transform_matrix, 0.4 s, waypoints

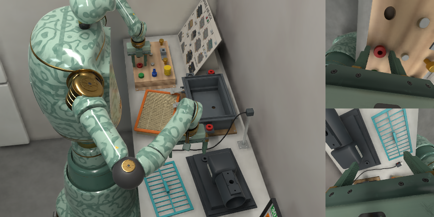R 390 -309 219, 1 0 -100, -100 -5 -1, 110. L 237 387 59, 0 0 -100, 100 6 0, 45. Base. Camera 245 -1229 1397, 4 70 -72, 100 -7 -1
right matrix: 0.054 -0.999 0.006 0.390 -0.999 -0.054 0.002 -0.309 -0.002 -0.006 -1.000 0.219; gripper: 0.110
left matrix: -0.059 0.998 0.004 0.237 0.998 0.059 -0.002 0.387 -0.002 0.003 -1.000 0.059; gripper: 0.045
base: 0.000 0.000 0.000

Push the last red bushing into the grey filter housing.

left matrix: -0.055 0.998 0.004 0.237 0.998 0.055 -0.001 0.387 -0.001 0.004 -1.000 0.057
